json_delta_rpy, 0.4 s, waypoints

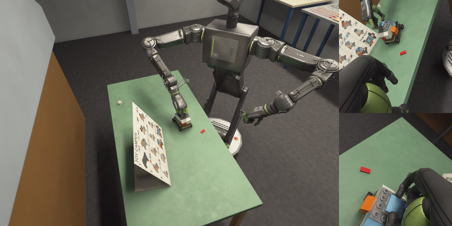R 417 -96 857, -7 4 -100, 53 85 0, 16, tips 17 25 107, 17 67 108, 6 45 62, -10 42 56, -22 41 51. L 369 302 941, -1 -1 -100, -12 99 -1, 25, tips 16 -19 124, 15 -74 125, 6 -44 74, -10 -40 66, -22 -39 59. Base. Camera 1228 384 1773, -58 -42 -69, -55 84 -5

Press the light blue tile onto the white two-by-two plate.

{"right": {"position": {"x": -0.2, "y": 0.1, "z": -5.6}, "rotation": {"roll": 0.5, "pitch": 0.2, "yaw": 0.0}, "grip": 0.01, "thumb": {"thumb_x": -0.1, "thumb_y": 6.6, "thumb_z": -3.1}, "index": {"index_x": 1.1, "index_y": -8.1, "index_z": -3.7}, "middle": {"middle_x": 0.0, "middle_y": 0.0, "middle_z": -0.1}, "ring": {"ring_x": 0.2, "ring_y": -0.2, "ring_z": 0.2}, "little": {"little_x": 0.6, "little_y": -0.5, "little_z": 0.4}}, "left": {"position": {"x": -0.1, "y": -0.1, "z": 0.1}, "thumb": {"thumb_x": -0.1, "thumb_y": 0.1, "thumb_z": 0.0}, "index": {"index_x": -0.1, "index_y": 0.8, "index_z": 0.0}, "middle": {"middle_x": -0.1, "middle_y": -0.3, "middle_z": -0.4}, "ring": {"ring_x": 0.0, "ring_y": 0.1, "ring_z": 0.0}, "little": {"little_x": 0.2, "little_y": 0.0, "little_z": 0.1}}}
